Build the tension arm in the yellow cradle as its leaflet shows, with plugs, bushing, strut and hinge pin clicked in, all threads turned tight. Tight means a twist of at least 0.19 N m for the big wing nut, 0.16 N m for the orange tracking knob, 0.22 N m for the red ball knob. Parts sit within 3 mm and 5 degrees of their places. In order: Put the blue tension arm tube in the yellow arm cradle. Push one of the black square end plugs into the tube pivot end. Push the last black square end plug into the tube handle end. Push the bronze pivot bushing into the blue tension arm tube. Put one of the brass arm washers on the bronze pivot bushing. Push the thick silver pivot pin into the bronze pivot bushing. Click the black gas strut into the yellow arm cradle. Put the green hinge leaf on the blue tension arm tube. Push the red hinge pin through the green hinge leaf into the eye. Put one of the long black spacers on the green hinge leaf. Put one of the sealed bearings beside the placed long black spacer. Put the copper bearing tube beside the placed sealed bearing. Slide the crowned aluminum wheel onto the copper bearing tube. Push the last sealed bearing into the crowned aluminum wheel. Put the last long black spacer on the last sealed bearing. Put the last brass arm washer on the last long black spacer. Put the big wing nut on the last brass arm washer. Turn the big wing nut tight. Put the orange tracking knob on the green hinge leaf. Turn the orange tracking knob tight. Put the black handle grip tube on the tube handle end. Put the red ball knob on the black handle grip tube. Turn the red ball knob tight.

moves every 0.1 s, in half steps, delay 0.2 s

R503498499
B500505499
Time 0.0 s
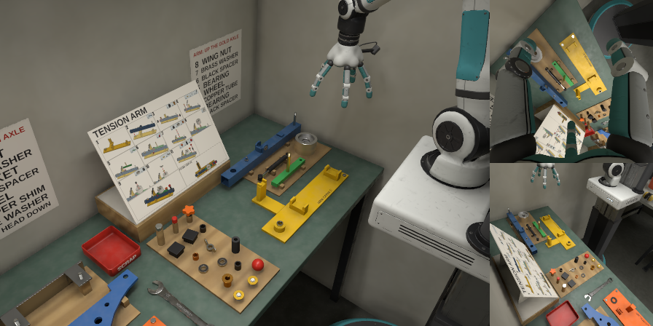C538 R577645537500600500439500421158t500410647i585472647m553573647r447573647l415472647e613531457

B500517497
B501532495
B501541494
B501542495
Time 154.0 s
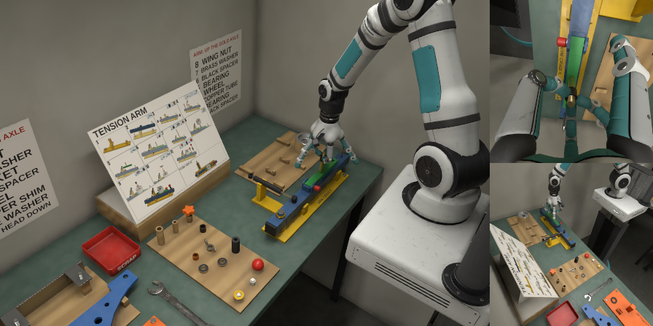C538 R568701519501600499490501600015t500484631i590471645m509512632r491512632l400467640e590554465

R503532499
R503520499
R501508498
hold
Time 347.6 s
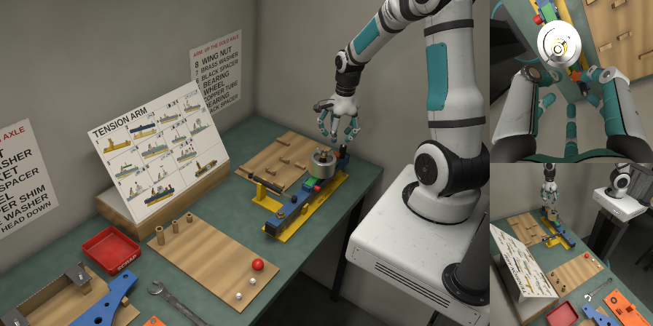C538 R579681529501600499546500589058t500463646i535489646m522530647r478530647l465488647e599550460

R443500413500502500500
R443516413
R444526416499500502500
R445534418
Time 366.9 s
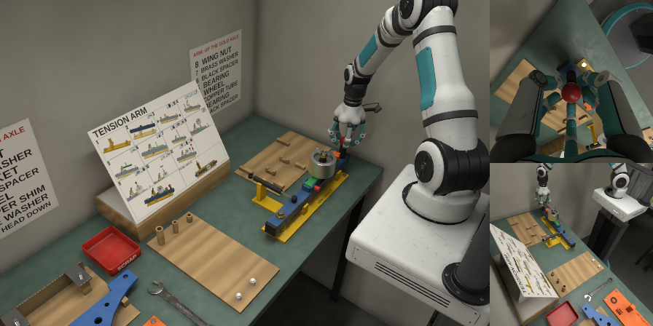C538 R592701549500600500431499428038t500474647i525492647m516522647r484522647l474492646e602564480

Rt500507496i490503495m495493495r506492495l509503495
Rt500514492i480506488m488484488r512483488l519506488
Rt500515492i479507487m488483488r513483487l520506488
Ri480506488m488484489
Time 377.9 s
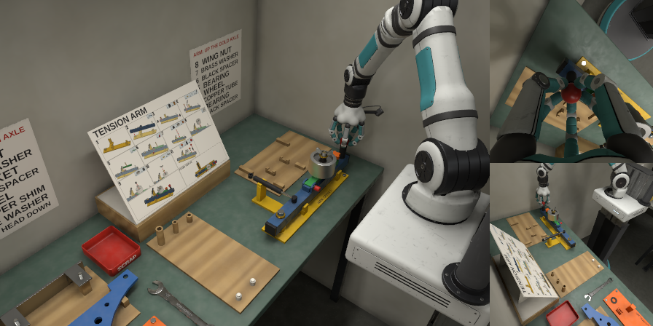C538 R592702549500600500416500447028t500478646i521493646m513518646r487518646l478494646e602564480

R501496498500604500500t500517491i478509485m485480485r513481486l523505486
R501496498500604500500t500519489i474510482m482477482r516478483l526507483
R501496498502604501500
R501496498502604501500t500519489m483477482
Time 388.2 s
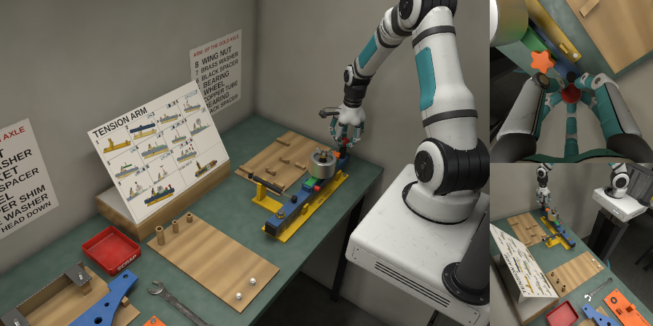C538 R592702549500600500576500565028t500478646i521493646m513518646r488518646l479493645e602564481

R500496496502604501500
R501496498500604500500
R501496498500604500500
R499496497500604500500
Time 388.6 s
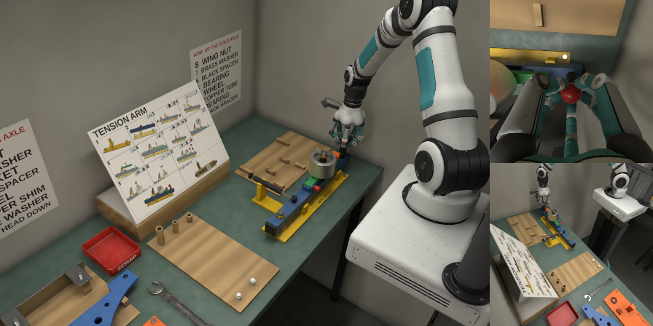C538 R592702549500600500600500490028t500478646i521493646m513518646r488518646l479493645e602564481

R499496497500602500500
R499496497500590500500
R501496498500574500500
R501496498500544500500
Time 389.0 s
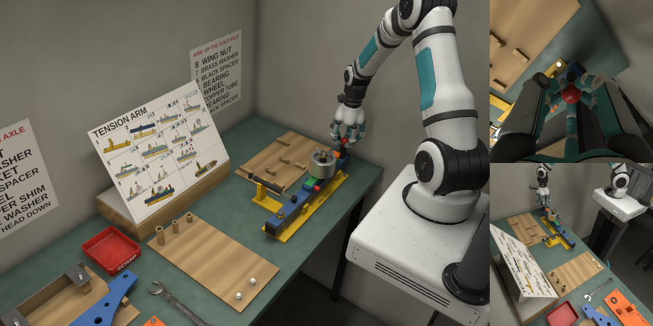C538 R592702549500600500564500423028t500478646i521493646m513518646r488518646l479493645e602564481

R499496497500516500500
hold
hold
Rt500513494i483507491m490485491r509484491l516505492
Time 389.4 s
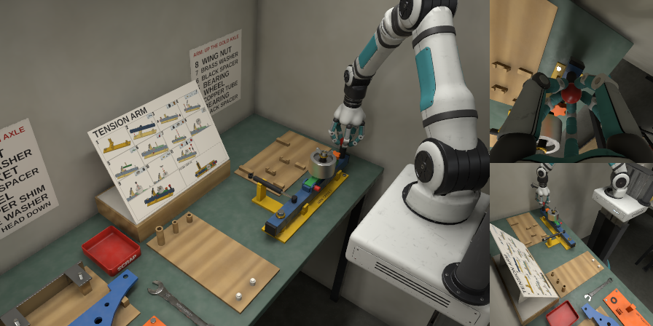C538 R592702549500600500541500409028t500478646i521493646m513518646r488518646l479493645e602565481

Rt500502499i497501499m498497499r502497499l503501499
Rt500499500i501500500m501500500r500501500l499500500
hold
Rt500500499i500500499m500500499r500500499l500500499
Rt500499499i500500499m500500499r499500499l499500499
Rt500496499i503499499m502502499r497502499l496499499
Rt500494501i505498500m503505500r496504500l495498501
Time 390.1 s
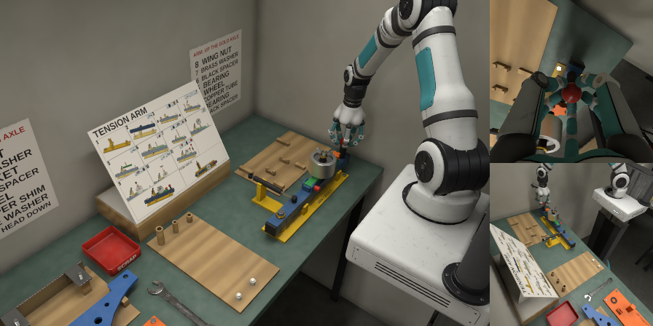C538 R592702549500600500541500409033t500476646i524492646m515520647r487520646l477493646e602564481

Rm503505500
Rm502503500
hold
hold
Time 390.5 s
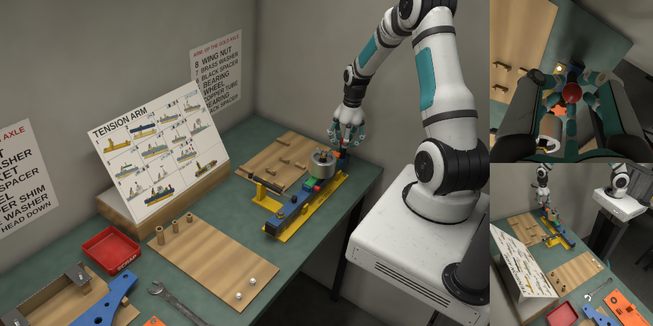C538 R592702549500600500541500409043t500470647i528491646m517524646r483523646l472491646e602564481

R503498497500490500500
R502498496500462500500
R501498498502436501500
R501498498502414501500
R502498496500402500500
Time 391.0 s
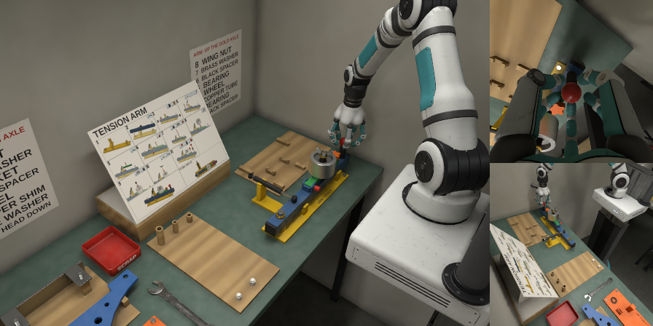C538 R592702549500600499552500415044t500470647i529490646m518525646r483524646l472491646e602564481

R501498498500400500500
R501498498500398500500
R501498498500398500500
R501498498502398501500
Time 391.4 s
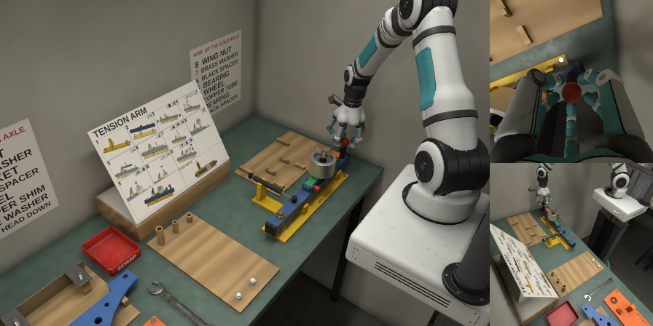C538 R592702549500600500595500469044t500470647i529490646m518525646r483524646l472491646e602564481

R502498496502398501500
R502498496500398500500
R501498498500398500500
R501498498500398500500
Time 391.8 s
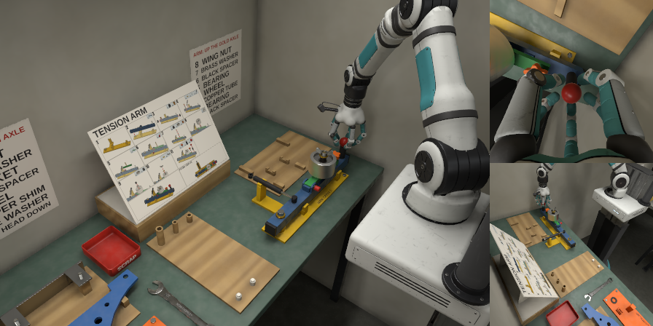C538 R592702549500600500589500546044t500470647i529490646m518525646r483524646l472491646e602564481

R501498498500398500500
R501498498500398500500
R501498498500398500500
R501498498502398501500
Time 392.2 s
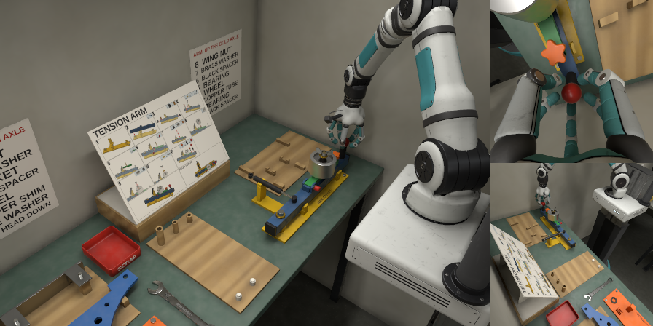C538 R592702549500600500531500595044t500470647i529490646m518525646r483524646l472491646e602564481

R502498496502398501500
R502496496501398498500
R501498498501398498500
R501498498500398500500
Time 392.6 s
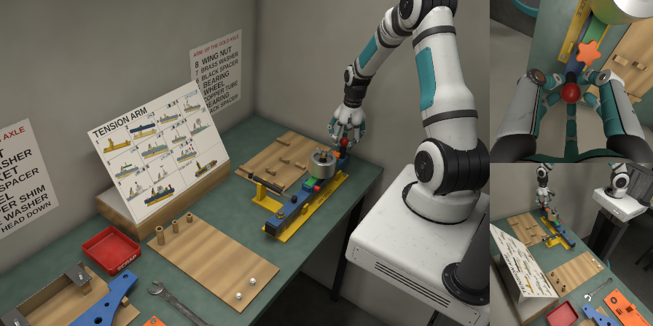C538 R592702549499600500454500589044t500470647i529490646m518525646r483524646l472491646e602564481

R501498498500398500500
R501498498500398500500
R501498498500398500500
R501498498500400500500
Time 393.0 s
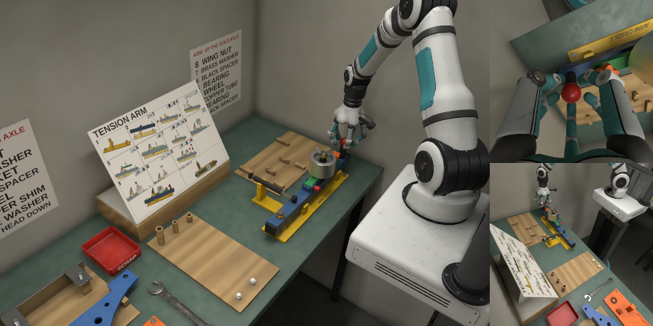C538 R592702549500600500405500530044t500470647i529490646m518525646r483524646l472491646e602564481

R502498496500400500500
R502498496502398501500
R501498498502398501500
R501498498500400500500
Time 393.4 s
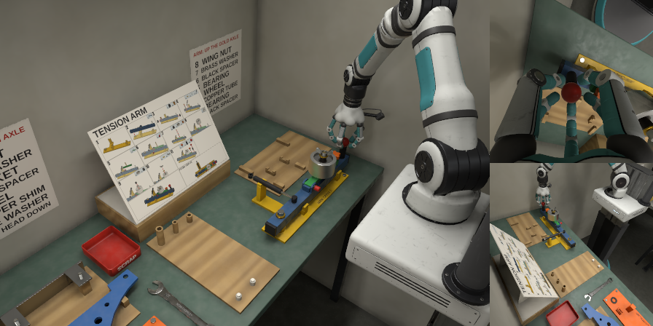C538 R592702549500600499411500455044t500470647i529490646m518525646r483524646l472491646e602565481

R501498498500410500500
R501498498500428500500
R502498496500458500500
hold
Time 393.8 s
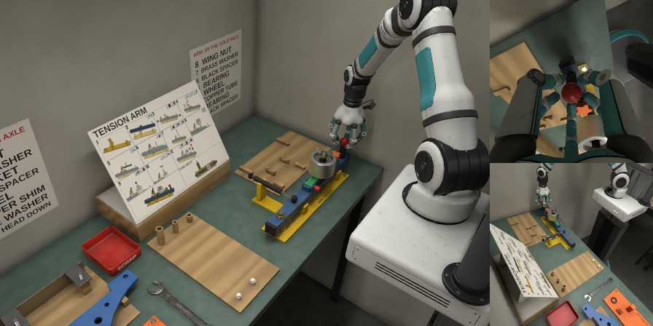C538 R592702549500600500465500406044t500470647i529490646m518525646r483524646l472491646e602565481

R501496498502498501500
hold
hold
Rt500502499l501500500
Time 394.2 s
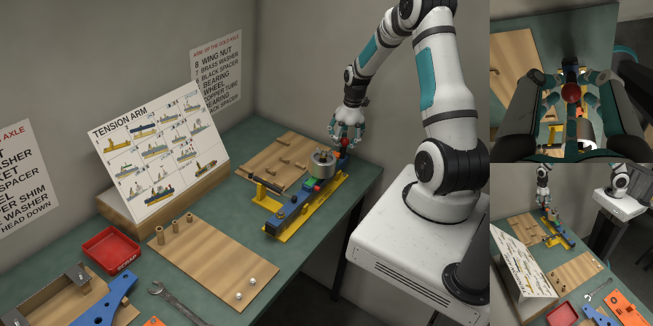C538 R592702549500600500484500401044t500470647i529490646m518525646r483524646l472491646e602564481

Rt500505499i496501500m498497500r502497500l504502500
Rt500505500i493503500m496494500r504494500
Ri491503500m494492500r505493500l504502500
Rt500504500i496502500m498497500r502496500l505501500
Rt500505500i501500500m497497500r501499500l505501500
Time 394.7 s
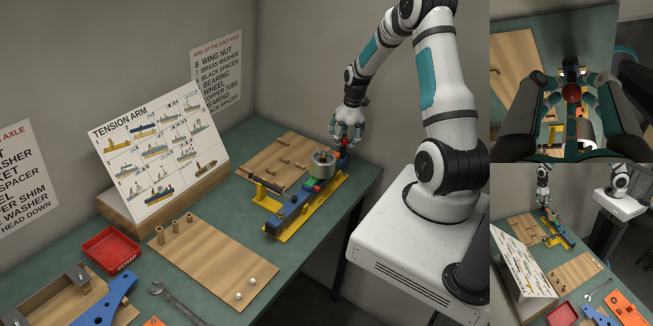C538 R592702549500600500483500401035t500475646i524492647m515521646r485521646l475492646e602564481

Rt500502499i495502498m497496498r503496498l504501498
Rt500509495i483505492m491487492r510487492l514505492
Rt500514492i476508487m487481487r513481487l520507488
Ri478507488m487482488r513483488
R501498498500504500500m488483489l518506489
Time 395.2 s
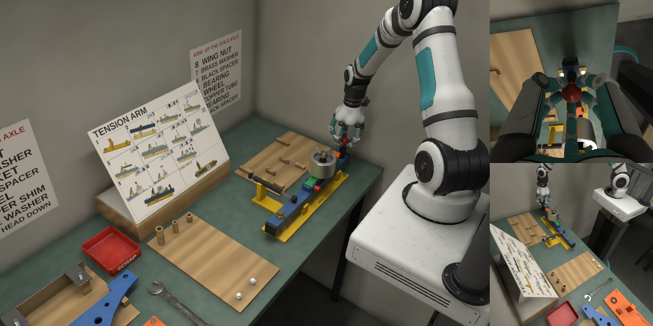C538 R592702549500600500483500401030t500477646i522493647m513518646r487518646l478493646e602564481

R501498498500526500500r512483489
R501498498500552500500
R501498498500576500500i479508488
R501498498500594500500
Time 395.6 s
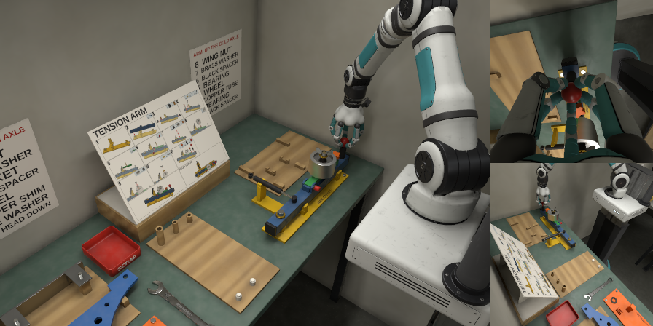C538 R592702549500600500475500403028t500478646i522492646m513518646r487518646l479493646e602564481

R501498498500602500500t500515492i477509486m487481487r513481487l521507488
R502498496500604500500t500517490i474510483m485479484r515478484l524508485
R502498496500604500500t500519489i472510481m483477482r516477482l526509483
R502496496500604500500
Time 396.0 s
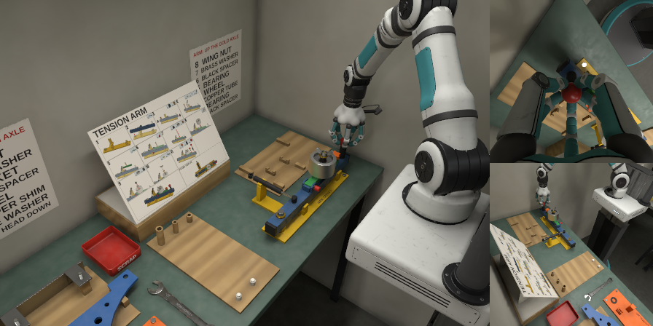C538 R592702549500600500420500440028t500478646i522493646m513518646r487518646l479493646e602565481

R502496496500604500500
R502496496500604500500
R502496496500604500500
R501496498500604500500
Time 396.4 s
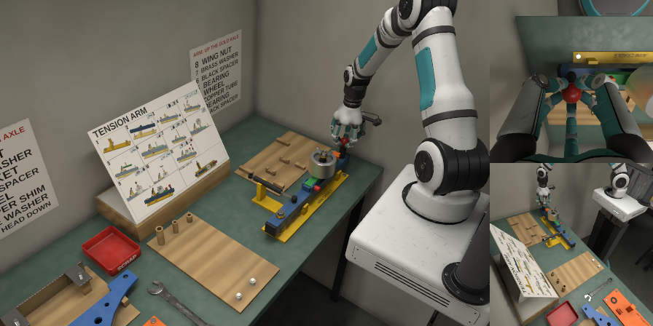C538 R592702549500600500401500515028t500478645i521493646m512518646r487518646l479493646e602564481

R499496497500604500500
R500496496500604500500
R502496496500604500500
R501496498500604500500
